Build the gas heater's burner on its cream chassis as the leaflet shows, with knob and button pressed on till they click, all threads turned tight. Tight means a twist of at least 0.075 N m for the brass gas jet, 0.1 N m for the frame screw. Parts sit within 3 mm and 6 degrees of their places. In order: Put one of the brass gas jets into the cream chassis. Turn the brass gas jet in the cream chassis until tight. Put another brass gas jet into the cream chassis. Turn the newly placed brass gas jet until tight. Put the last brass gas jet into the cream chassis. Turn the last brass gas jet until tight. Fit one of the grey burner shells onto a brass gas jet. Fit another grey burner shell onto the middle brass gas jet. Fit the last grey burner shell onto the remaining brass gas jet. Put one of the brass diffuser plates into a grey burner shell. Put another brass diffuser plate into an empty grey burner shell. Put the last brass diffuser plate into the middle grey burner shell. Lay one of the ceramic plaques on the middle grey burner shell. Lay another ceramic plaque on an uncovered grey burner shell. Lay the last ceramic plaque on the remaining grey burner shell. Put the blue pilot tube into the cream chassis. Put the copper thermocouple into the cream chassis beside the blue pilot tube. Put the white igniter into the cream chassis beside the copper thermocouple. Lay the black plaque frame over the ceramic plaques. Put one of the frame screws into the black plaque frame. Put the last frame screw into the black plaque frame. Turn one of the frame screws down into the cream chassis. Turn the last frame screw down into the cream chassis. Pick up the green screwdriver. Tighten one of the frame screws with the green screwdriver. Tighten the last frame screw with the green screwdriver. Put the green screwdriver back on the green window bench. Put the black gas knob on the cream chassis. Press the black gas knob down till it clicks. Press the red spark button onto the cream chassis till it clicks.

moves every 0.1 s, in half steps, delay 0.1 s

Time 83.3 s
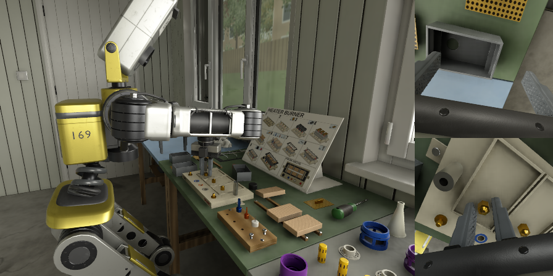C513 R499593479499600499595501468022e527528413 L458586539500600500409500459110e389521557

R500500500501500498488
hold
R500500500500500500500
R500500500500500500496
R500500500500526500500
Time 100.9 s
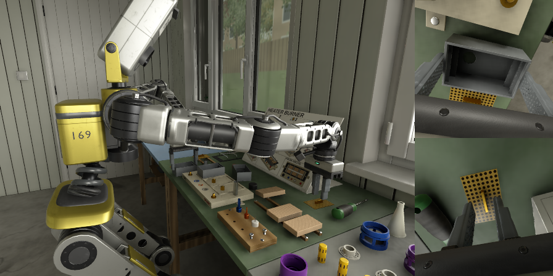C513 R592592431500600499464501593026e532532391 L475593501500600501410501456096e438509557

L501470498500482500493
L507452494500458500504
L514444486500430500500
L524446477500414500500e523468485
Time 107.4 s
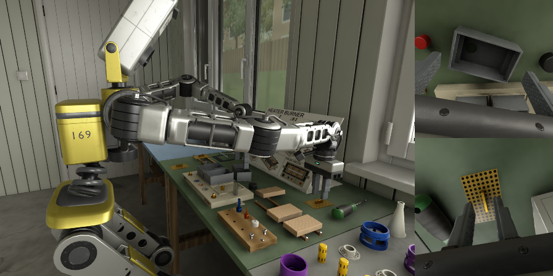C513 R592592431500600499464501593026e532532391 L536585489500600500514500401110e478505524

hold
hold
L500512500
L500528500
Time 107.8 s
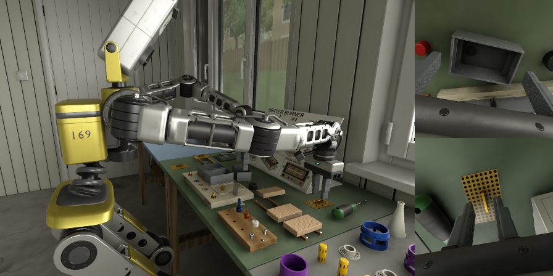C513 R592592431500600499464501593026e532532391 L536586489500600500510500400110e478505524

L501534498498500499500
L501530498
L500518500
L500508500
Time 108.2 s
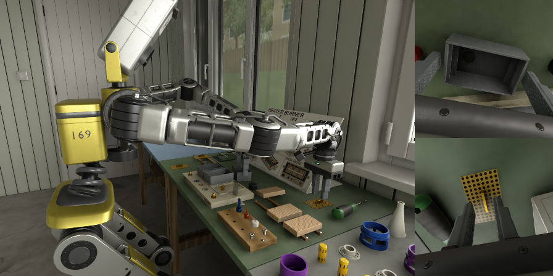C513 R592592431500600499464501593026e532532391 L536592489500600499510499400110e479508523

hold
hold
R500500500500500500491 L500500500500500500482
hold
hold
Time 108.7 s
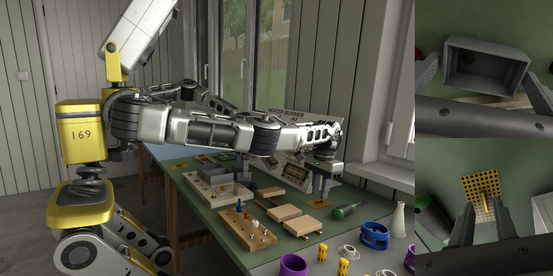C513 R592592431500600499464501593017e532532391 L536593489500600499510499400108e479509523

hold
R500506500 L498484499500492500500
R502516501503500499500 L499458497500478500493
R501524503 L493436485501454498504
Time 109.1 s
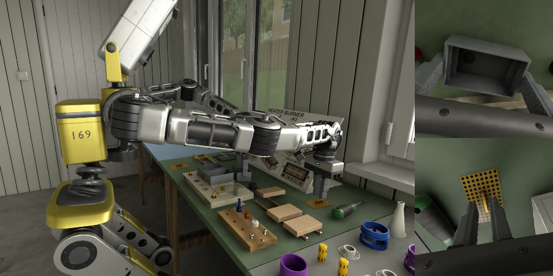C513 R592593431500600499464501593017e532532391 L536592489500600500512500401096e479508523

R502524501501502498500 L483428461500424500500
R501518503 L473432441500404500500
R502510501 L467444425500398500500
L461458417499398502500e500442451
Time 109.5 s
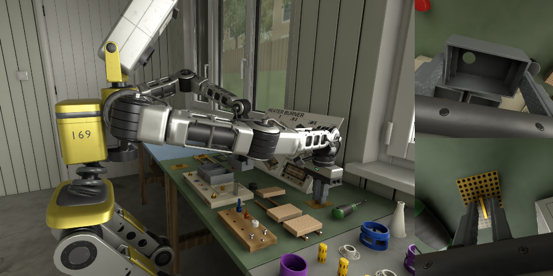C513 R592597431500600500465500594017e532534392 L533578482501600500558499419096e477497521

L460470414499396502500e501446442
L459484411500396500500e502452434
L458496409498396499500e502460428
L464516422497402501500
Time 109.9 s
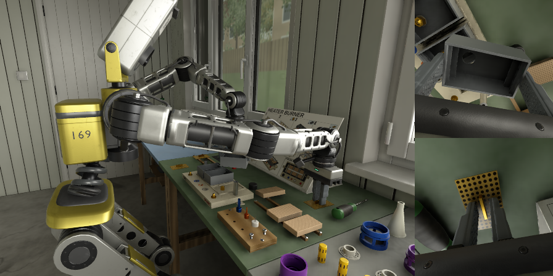C513 R592598431501600500465500594017e531534393 L525571463501600501598499481096e478486509

L473540442497416501500
L484554464500442500500
L493552485500474500500
L499536497
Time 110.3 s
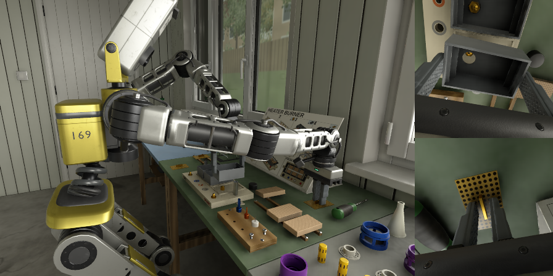C513 R592598431501600500465500594017e532535392 L519578450500600501592499540096e479483496

hold
L500502500500500500500
hold
hold
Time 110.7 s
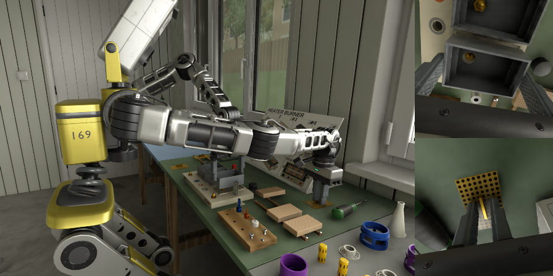C513 R592598431501600500465500594017e532535392 L518583450500600500591500542096e481486495

L500500500499500497500
L500504500496500494500
L499506502494500493500
L499508502496500494500
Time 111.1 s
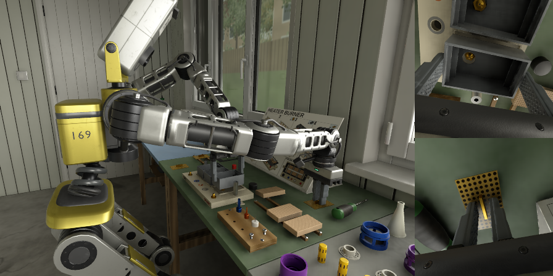C513 R592598431501600500465500594017e532535392 L518584450503600498591498542096e481485495

L500508500498500495500
L500508500
L502508501
L502506501
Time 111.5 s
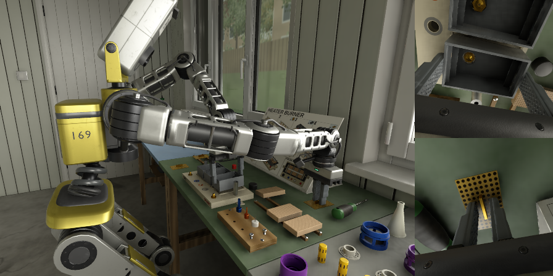C513 R592598431501600500465500594017e532535392 L518585450506600497591496542096e480485496

L500504500
L496502500
L496502500
L498502499501500503500
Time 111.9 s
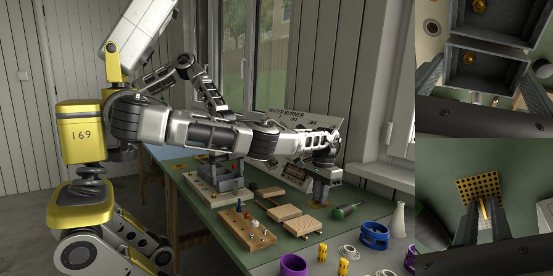C513 R592598431501600500465500594017e532535392 L518586450505600497591496542096e481485495

L501506498504500506500
L503508499506500507500
L503508499504500506500
L503504499
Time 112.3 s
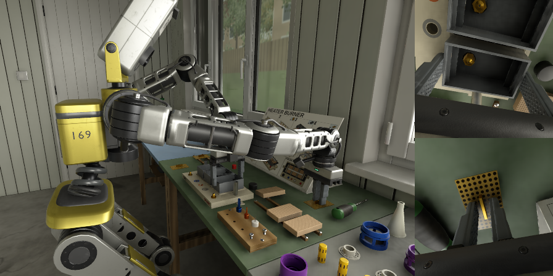C513 R592598431501600500465500594017e532535392 L518588450502600500591499542096e482487494

hold
L500502500500500500500
hold
R500500500500500500483 L500502500500500500514
hold
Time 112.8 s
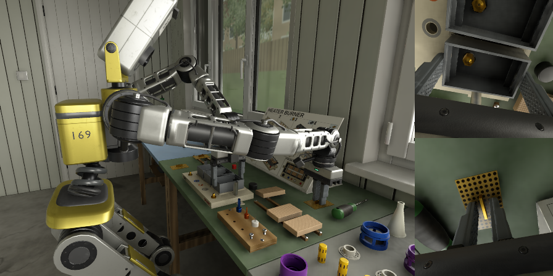C513 R592598431501600500465500594017e532535392 L519588450500600500591500542096e482488494

hold
hold
R498496499 L500494500
R489476502 L499470502
R474456507502498501500 L498446510500506500500
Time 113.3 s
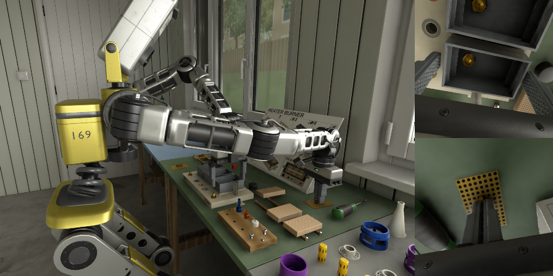C513 R592598431501600500465500594003e532535392 L519588450500600500591500542110e482488494

R447448516 L489446545500522500500
R421452521500498500500 L479460582500538500500
R403458525499496502500 L472476607500546500500
R393466528499496502500 L471486615500550500500
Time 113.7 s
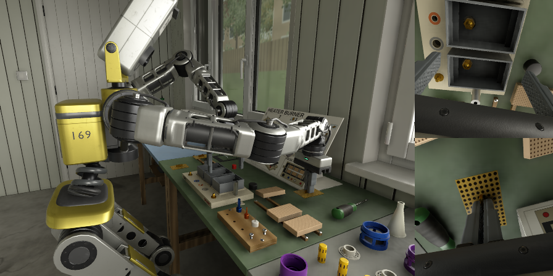C513 R582588434501600501464500593003e532533380 L516578459501600500596499528110e477482504

R388474530 L470494617502550501500
R385478531499498502500e497498480 L470498619502550501500e443514605
R386480529499496502500 L470500619500552500500e435542621
R388484530499496502500 L470502619500552500500e427556618
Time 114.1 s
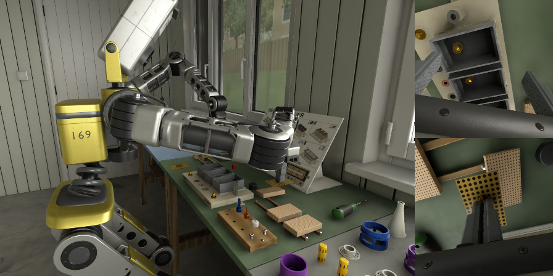C513 R558582440501600500462500592003e531533373 L510576484501600500600499492110e466481526

R385490531 L469504621502550501500e420560602
R385494531501496503500 L470504619502550501500e415552581
R394498530 L470506619502550501500e414554568
R406504526499498502500 L470508619502552501500e415548555
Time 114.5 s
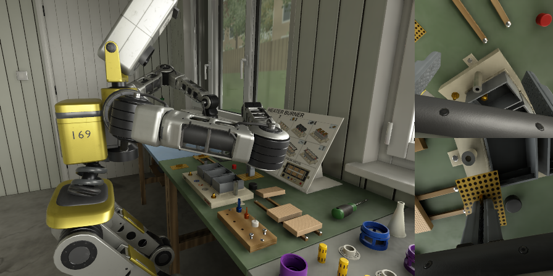C513 R534579446501600501459500591003e531534374 L503576509501600499589499455110e448493548

R433514519499498502500 L471512620500552500500e416548545
R460520510 L471514620500552500500e423548535
R481516505 L471516609502548501500
L474520597502542501500
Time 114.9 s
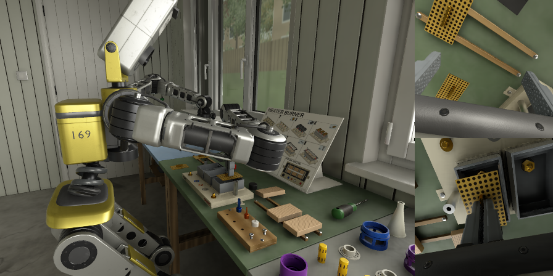C513 R519582450500600500458500591003e531537379 L495579538500600499563499423110e427506559

L482524570502532501500
L491526541501522498500
L497518518501512498500
hold
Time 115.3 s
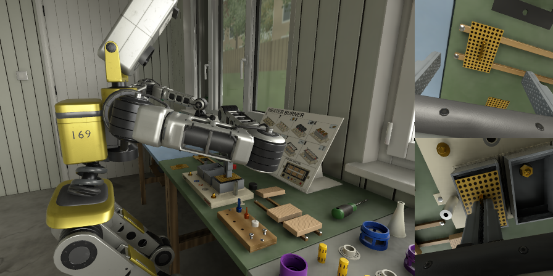C513 R518582450500600500458500591003e531537379 L492583550500600499547499412110e423509560

hold
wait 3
L501500498
hold
hold
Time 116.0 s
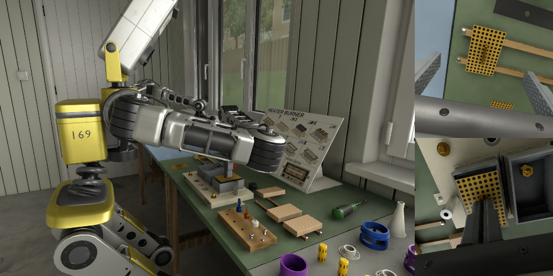C513 R518582450500600500458500591003e531537379 L492584551501600500545500411110e423509560

hold
R500502500
hold
R501506498
R503508499
R500510500
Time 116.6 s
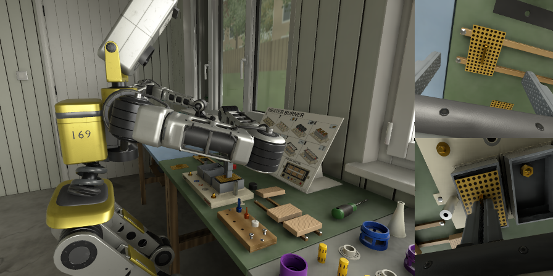C513 R518583450500600500458500591003e531537379 L492584551501600500545500411110e423509560

R500510500
R500510500
R500510500
R500510500
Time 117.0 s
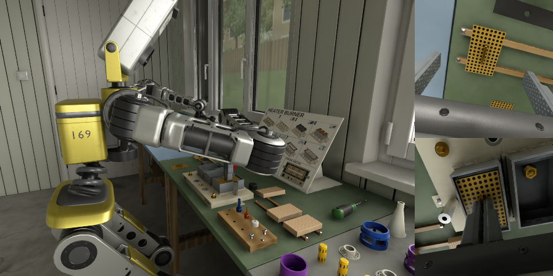C513 R519585450500600500458500591003e531538379 L492584551501600500545500411110e423509560

R500510500
R500512500
R500512500
R500508500
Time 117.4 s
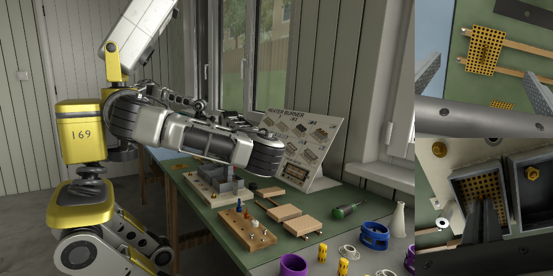C513 R518587450500600500458500591003e531539379 L492584551501600500545500411110e423509560

R500504500
hold
hold
L502500501500500500460
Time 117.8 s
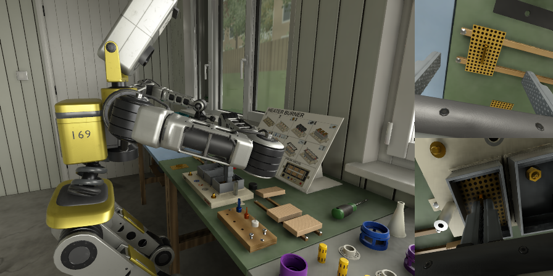C513 R519588450500600500458500591003e530540379 L492584551501600500545500411110e423509560

L502500501500500500460
L501500498500500500460
L501500498500500500460
L500500500500500500461
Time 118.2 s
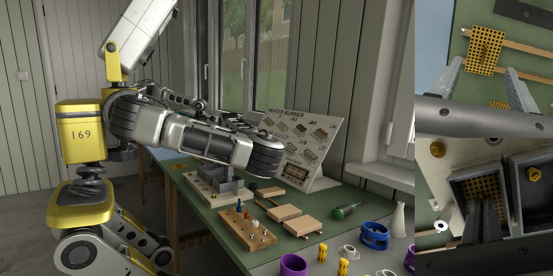C513 R519588450500600501458500591003e530540379 L492584550501600500545500411042e423509560

hold
hold
hold
L500506500
L502520501
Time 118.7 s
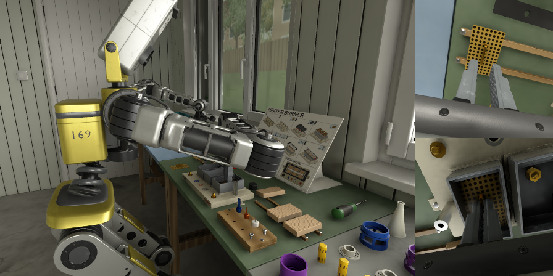C513 R519588450500600501458500591003e530540379 L492584551501600500545500411017e423509560

L502534501499500502500
L502540501
L502538501e508520501
L502532501502500501500e504520501
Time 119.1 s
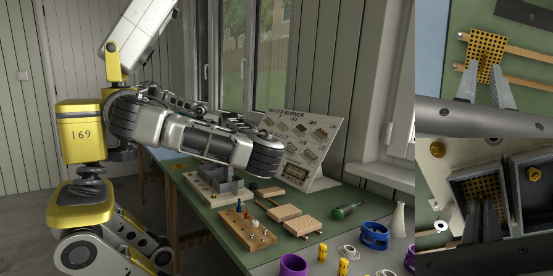C513 R519588450500600501458500591003e530540379 L492591551500600499545500411017e425511560

L500524500e506514500
Le504504500
hold
hold
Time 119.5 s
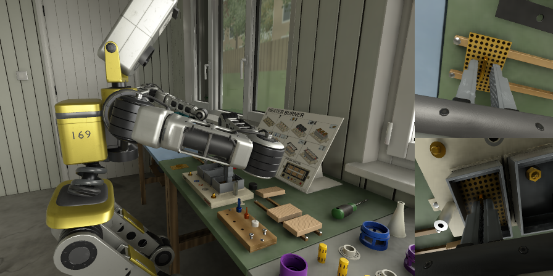C513 R519588450500600501458500591003e530540379 L492595551499600500545501411017e426514560

L500500500
hold
hold
L499502502
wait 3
R500502500498498499514 L500500500500500500483
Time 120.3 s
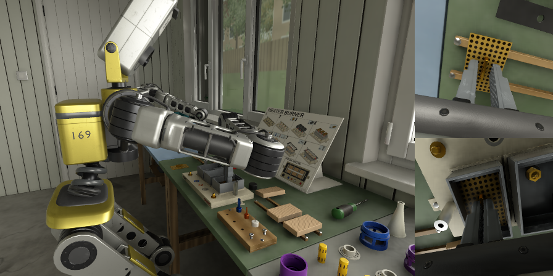C513 R519588450500600501458500591003e530540379 L492596551500600500545500411017e426514560

hold
R500502500500500500500
hold
hold
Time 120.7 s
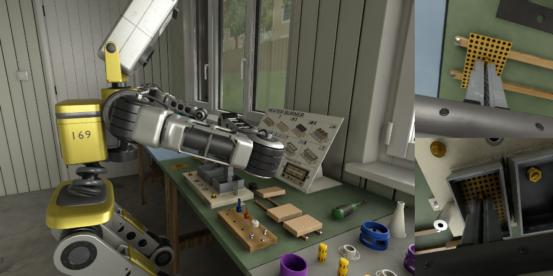C513 R519588450500600500458500591003e530540379 L492596551500600500545500411003e426514560

hold
R500488500 L501490498
R500462500 L502470490
R511444489 L505452470
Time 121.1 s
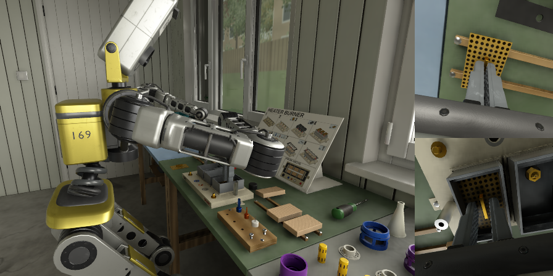C513 R519585450500600500458500591017e531539379 L492593550500600500545500411003e425513560

R535446460 L511446438500502500500
R556462432 L515450411
R569480415 L516460397e541472488
R573494410 L515470392
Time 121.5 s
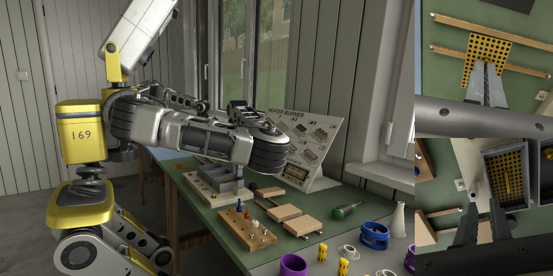C513 R527577440500600500458500591017e531534371 L495583536500600501544501410003e428510560

R575504409 L518474391498502499500
R575510409e470488427 L519478389
R575514409e469488435 L517484389
R575518409e470490444 L517488389
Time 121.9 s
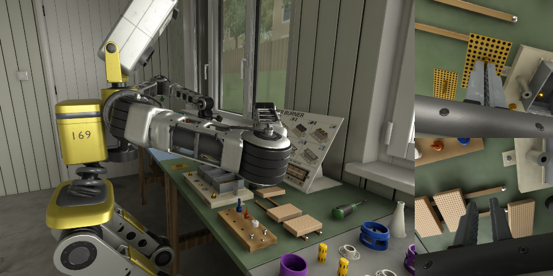C513 R543578421500600500458500591017e525532353 L499578513500600500544500410003e441505555

R573522410e471496453 L519494389500502500500
R569528415e476496463 L517500395
R563532425 L514508407498502499500
R548534441 L513516428
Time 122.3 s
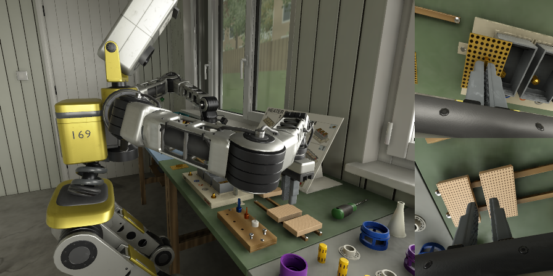C513 R560584400500600500458500591017e519531341 L503578488500600500542500409003e461502543

R529534464 L508524456
R515528484 L503524480
R505514498 L500514496
R500504500 L500504500
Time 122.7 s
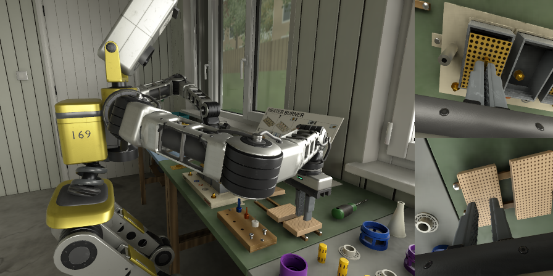C513 R565589395500600500458500591017e517532340 L504582481500600500542500409003e466504539

hold
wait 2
L499502502
L499506502502500501500
L500508500
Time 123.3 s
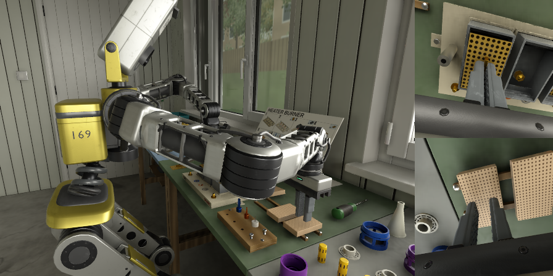C513 R564590395500600500458500591017e517532340 L504582482500600500542500409003e466504539

L500510500
L500510500
L500510500
L500510500
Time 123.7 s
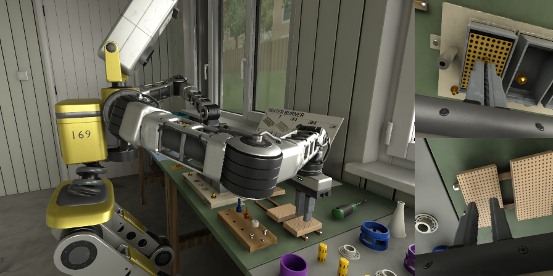C513 R564589395500600500458500591017e517532340 L504584482500600500542500409003e467505539

L500510500
L500510500
L500510500
L500512500
